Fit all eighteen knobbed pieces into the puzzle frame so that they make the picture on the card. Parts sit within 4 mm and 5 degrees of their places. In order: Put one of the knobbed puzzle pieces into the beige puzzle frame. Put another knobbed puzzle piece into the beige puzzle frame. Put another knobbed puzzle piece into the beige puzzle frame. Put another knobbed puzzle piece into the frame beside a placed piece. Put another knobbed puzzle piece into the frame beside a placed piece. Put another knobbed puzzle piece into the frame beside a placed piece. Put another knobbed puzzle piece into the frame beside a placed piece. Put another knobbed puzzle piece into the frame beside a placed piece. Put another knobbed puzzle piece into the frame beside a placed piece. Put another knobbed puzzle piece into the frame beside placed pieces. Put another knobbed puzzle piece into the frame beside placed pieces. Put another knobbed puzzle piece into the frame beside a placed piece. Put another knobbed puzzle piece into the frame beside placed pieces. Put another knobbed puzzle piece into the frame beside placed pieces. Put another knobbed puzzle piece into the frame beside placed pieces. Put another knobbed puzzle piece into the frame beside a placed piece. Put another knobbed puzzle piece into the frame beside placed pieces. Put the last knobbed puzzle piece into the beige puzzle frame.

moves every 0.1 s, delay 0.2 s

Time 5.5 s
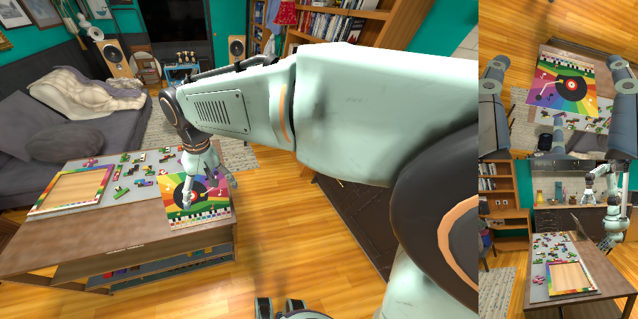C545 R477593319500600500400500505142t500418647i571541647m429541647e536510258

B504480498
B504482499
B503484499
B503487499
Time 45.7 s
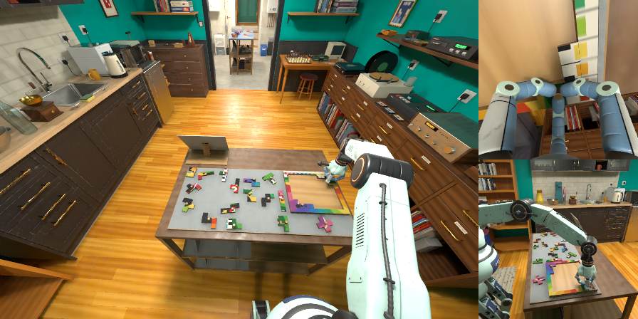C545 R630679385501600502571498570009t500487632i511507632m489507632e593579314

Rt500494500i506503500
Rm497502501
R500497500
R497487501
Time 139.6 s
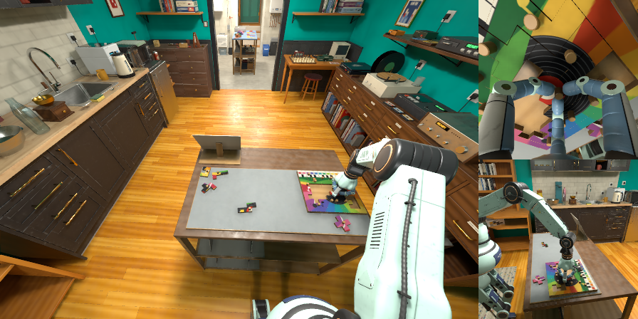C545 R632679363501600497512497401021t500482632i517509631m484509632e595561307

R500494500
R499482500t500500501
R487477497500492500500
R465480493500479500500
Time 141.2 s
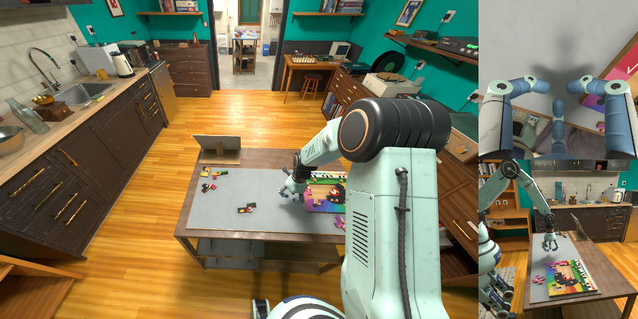C545 R559667350502600500600498503025t500479633i518510632m482510633e555533300

R440504489499465502500
R440506489500465501500
R445507490500468501500
R452509491499472501500
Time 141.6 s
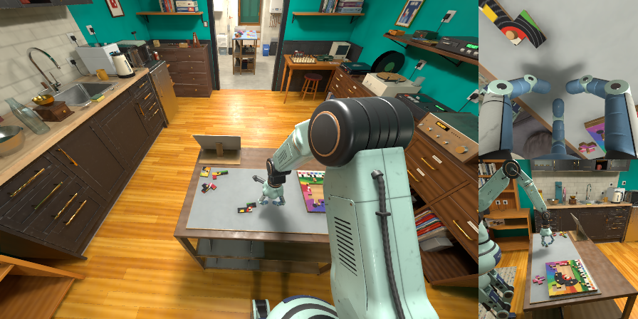C545 R532669346501600501584499554025t500479633i518510632m482510633e542533299

R464511494499479501500
R476514496500486501500
R488511498500493501500
R496506499
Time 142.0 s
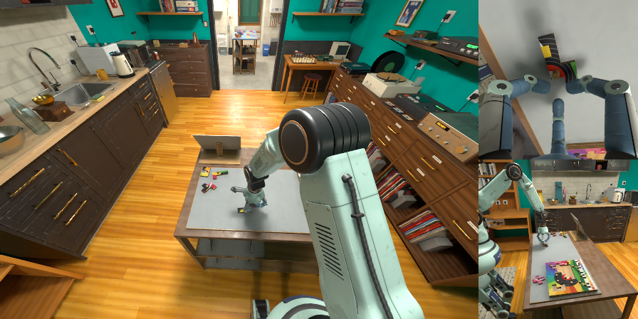C545 R516673343501600500563499578025t500479633i518510632m482510633e533536299

hold
R500500500
hold
hold
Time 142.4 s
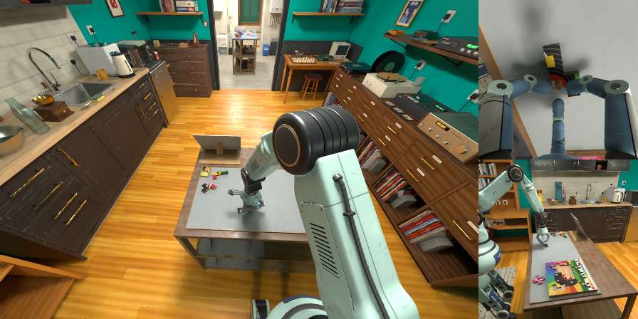C545 R514675343500600500560500580025t500479633i518510632m482510633e531538301

hold
R501508500t500505500i496498500m504497500
R501514500500500501500
R500513501t500505500i496498500m504497500
R500508501t500504500i496497500m505498500
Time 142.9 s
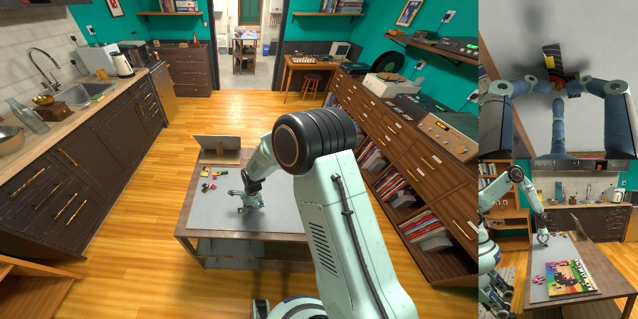C545 R515679343500600500560500580019t500483633i515509632m485509633e531540302

R500505500t500504500i496497500m505498500
R500501500t500504500i496497500m505498500
Rt500505500i496498500m505497500
R500498500t500502498i497499498m503498498
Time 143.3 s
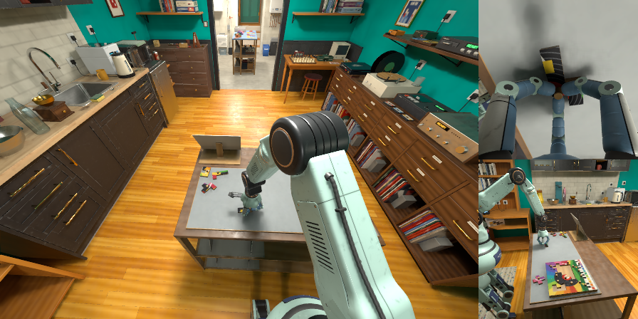C545 R514681343499600500560500580010t500487633i512506633m489507633e531542304

R500488500t500506495i492495493m508495493
R503476501t500510492i486492488m514492487
R520470504t500511491i485491487m515491486
R538471509500501500500t500510492m514492488
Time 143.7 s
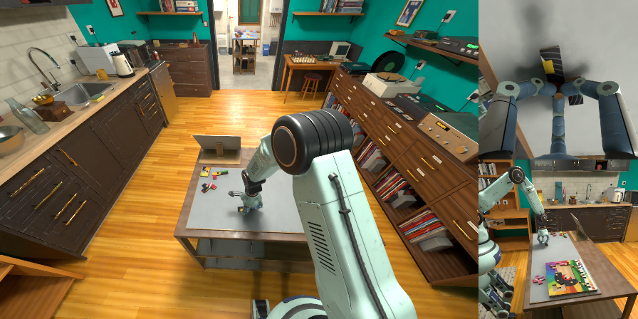C545 R515675343499600500560500580007t500489632i510506632m491506632e532538301

R550477513500502500500
R558483515t500510493i486492489
R559489515499502499500
R560492515
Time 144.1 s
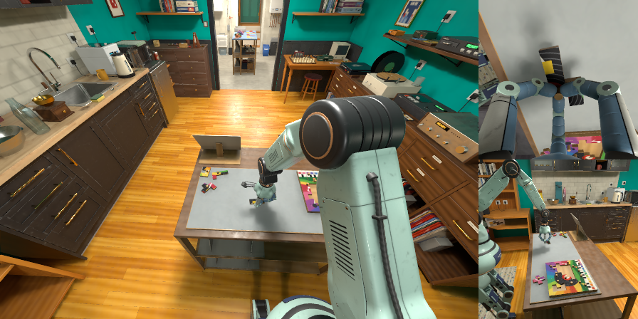C545 R535665348499600501561500579007t500489632i510506632m491506632e544531298

R560494515500502499500
R561496515
R560497515500502499500
R560498515
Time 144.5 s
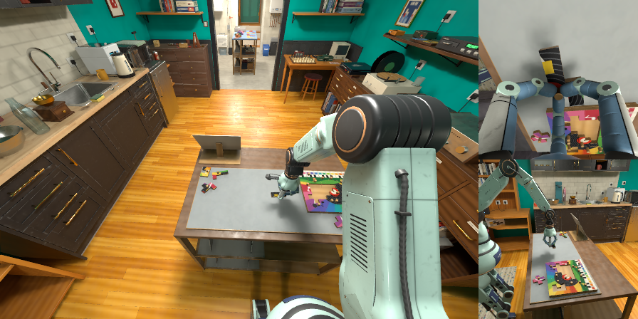C545 R562662354499600500563501577007t500489632i510506632m491506632e558532299

R561500515500502499500
R561501515500502499500
R560502516501502499500
R561504516501502499500
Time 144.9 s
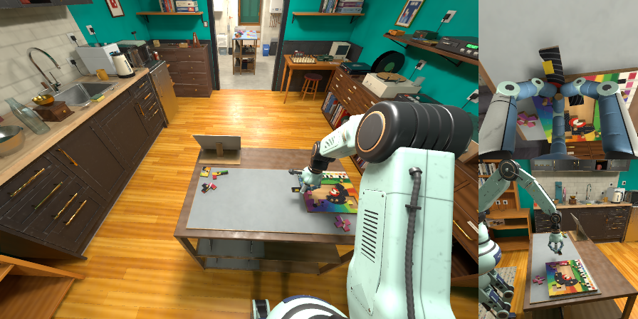C545 R589662360499600500566501575007t500489632i510506632m491506632e571537301

R559506515500502500500
R558508515
R550513513500501499500
R539517510
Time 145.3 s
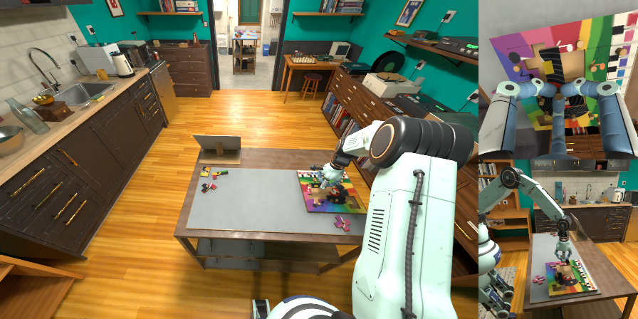C545 R615664366499600499568501574007t500489632i510506632m491506632e585548304

R522520505501501499500
R508521502
R500513501
hold
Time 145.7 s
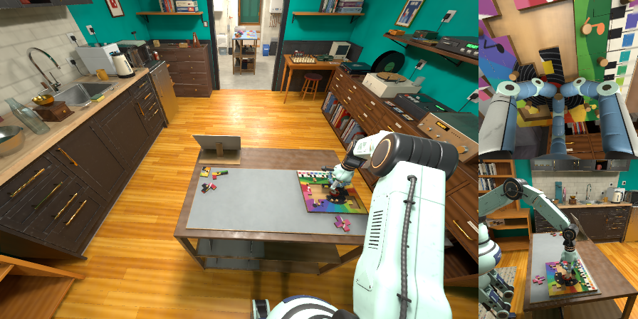C545 R626672369499600500569501573007t500489632i510506632m491506632e592559307

hold
hold
hold
R500501500
R500503500500501500500
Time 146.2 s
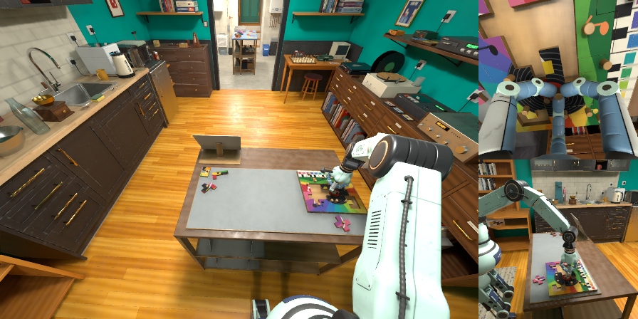C545 R626674369500600500569500573007t500489632i510506632m491506632e592559307

R500505500
R500506500500501500500
R500506500
R500506500
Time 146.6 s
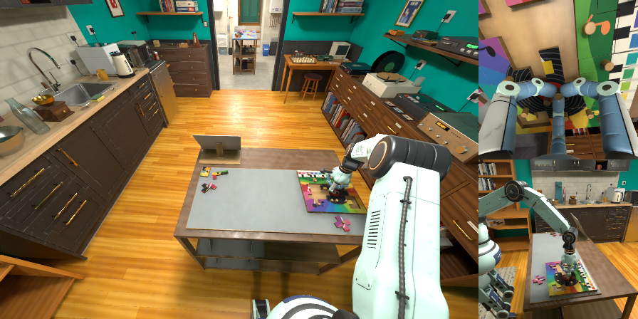C545 R626675369500600500569500572007t500489632i510506632m491506632e592560308

R500505499
R501505499
R501505499
R501504500
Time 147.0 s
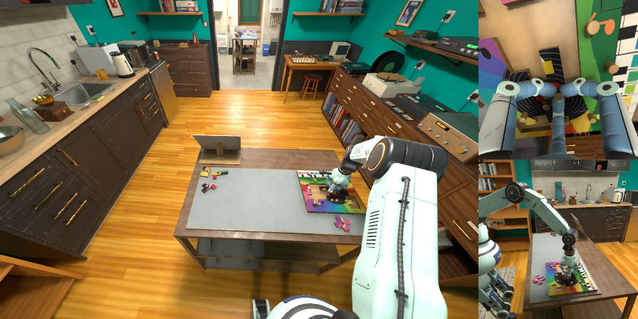C545 R626678369500600500570500572007t500489632i510506632m491506632e592562308

R500502500
hold
hold
hold
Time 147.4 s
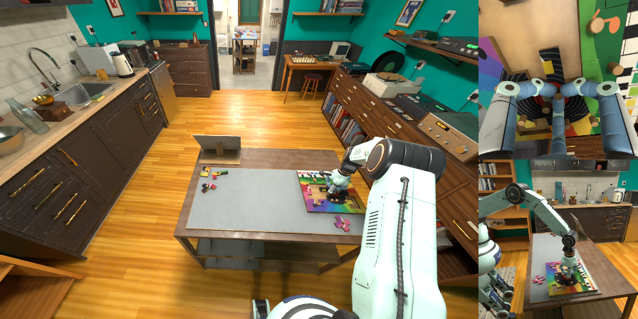C545 R626679368500600500570500572007t500489632i510506632m491506632e593562309

Rt500505497i492495495m508496495
Rt500501500i499500500m501500500
Rt500498500i502501500m498501500
Rt500496500i504502500m496502500
Rt500491500i507504499m492504499
Rt500491500i507504500m492504500
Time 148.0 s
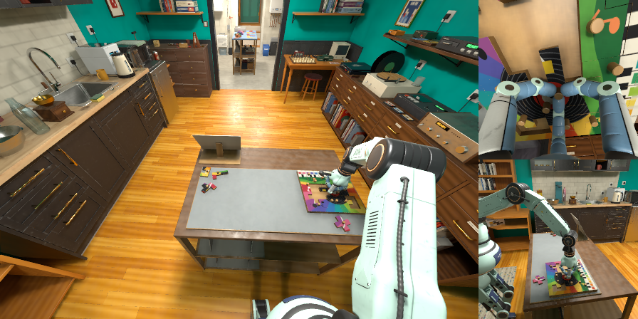C545 R626679368500600500570500572010t500487633i512507632m490507633e593562309

Rt500495500i504502500m495503500
Ri501501501
R500494500
R499483500
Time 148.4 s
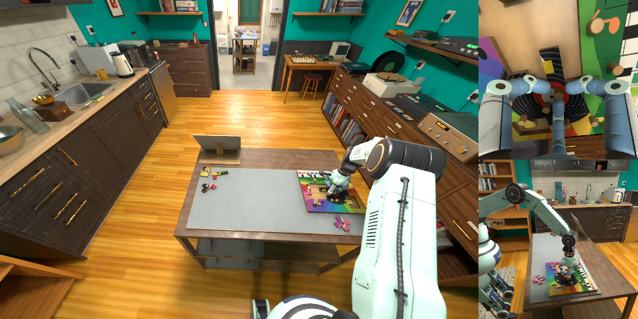C545 R626679368500600500570500572026t500479632i518510632m482510632e593562309

R487478500
R466482501500501500500
R449487502
R441491502500501500500
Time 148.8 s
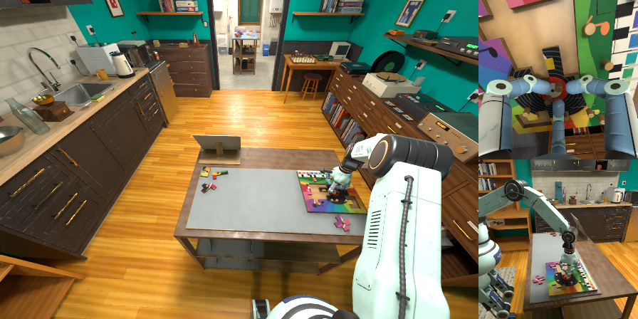C545 R622672369500600500570500572025t500479632i518510633m482511632e588555307

R441494501
R441496501500501501500
R440497501500502501500
R440498501
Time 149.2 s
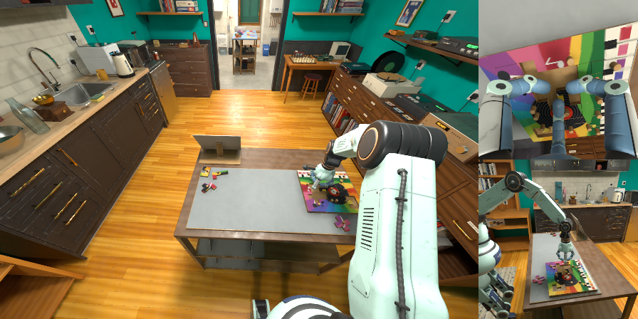C545 R597669370500600501571499571025t500479632i518510633m482511632e574547308

R439498502499501500500
R440498502499501500500
R441498502500501501500
R440499502500501501500
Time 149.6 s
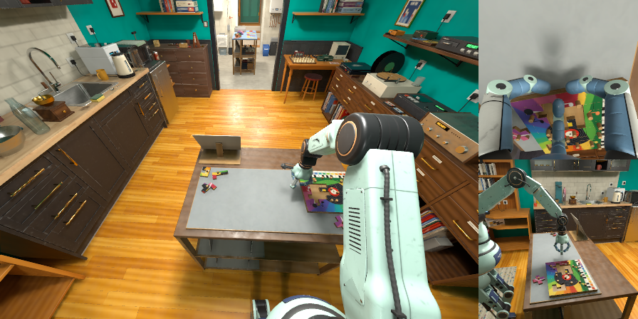C545 R571668371501600500572499569025t500479632i518510633m482511632e561544308

R440500502500502500500
R440500502
R440500502500501501500
R439501502500501501500
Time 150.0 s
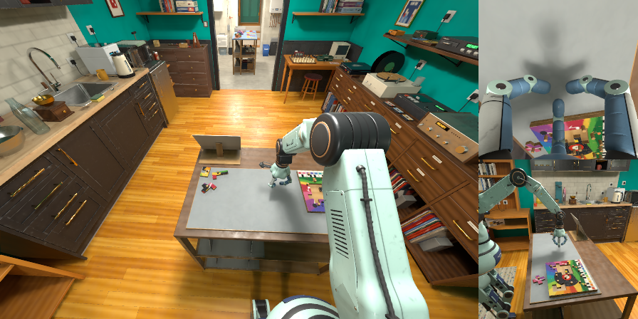C545 R545667372501600500574499567025t500479632i518510633m482511632e547545309

R440502501
R440501502500501501500
R441501502
R441503502500501500500
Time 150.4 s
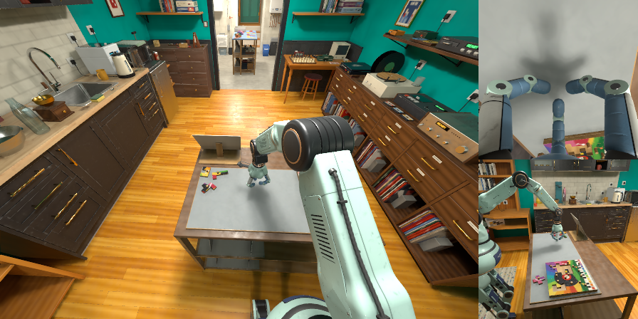C545 R518668373500600500575500566025t500479632i518510633m482511632e533549309

R441503502500502500500
R439503502
R440504502
R442506502500501501500
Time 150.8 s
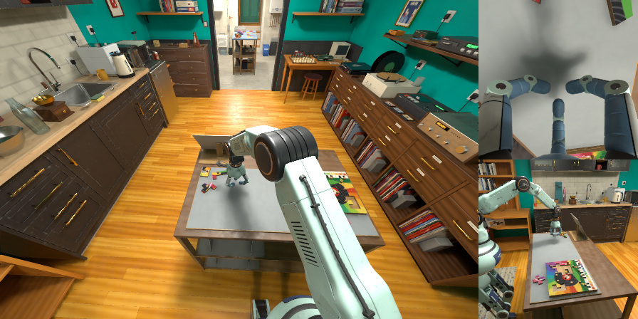C545 R492669374501600500576500565025t500479632i518510633m482511632e519557309

R445507502
R453508502501501501500
R464509501
R476512501
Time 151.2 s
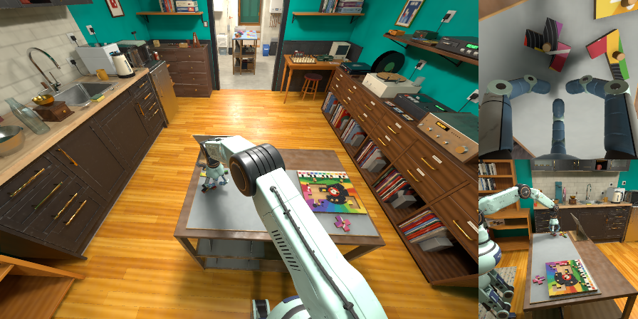C545 R467671375500600499577500564025t500479632i518510633m482511632e507572309

R487511501500500500500
hold
hold
hold
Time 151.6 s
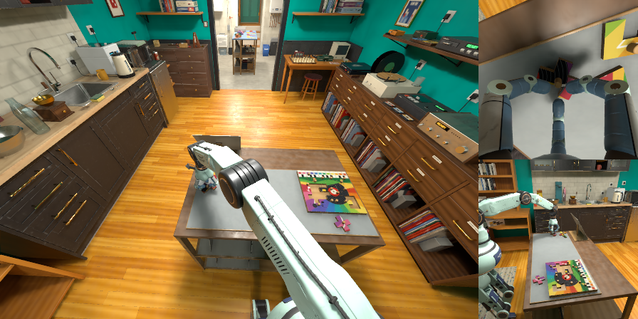C545 R458675376501600500577500563025t500479632i518510633m482511632e503580309

R501508500501500501500t500505500i496497500m504497500
R501515500
R501514499501500501500t500505500i496497500
R500508500t500504500i495498500m504498500
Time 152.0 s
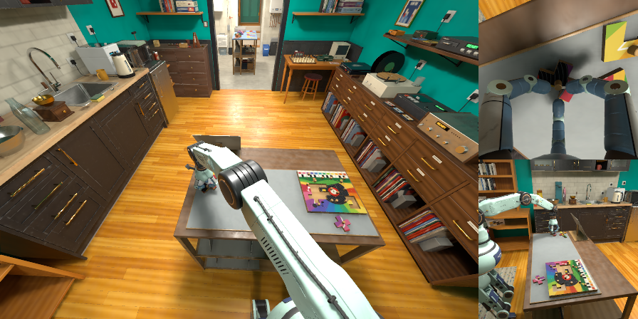C545 R458678376500600501577500563021t500481632i516509633m484510632e503581309

R500503500t500504500i495498500m504498500
Ri495498500m504498500
Rt500504500i495497500m504498500
R500498500t500500499i499499499m501500500
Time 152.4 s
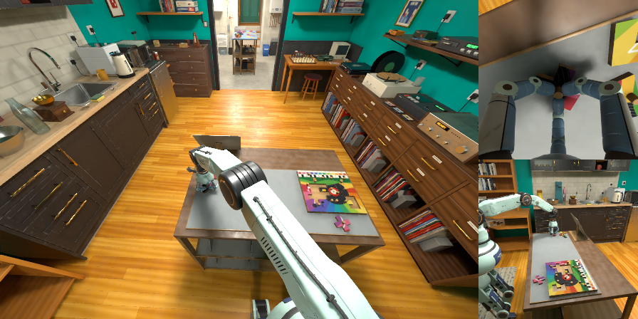C545 R458681376499600501577500563011t500487632i511507633m488507632e503581309

R501488500t500504497i494496494m506496495
R504476500500498500500t500508494i488492489m512493490
R520470499500492500500t500511492i485491486m515491487
R539470497500484500500i486492488m514492489
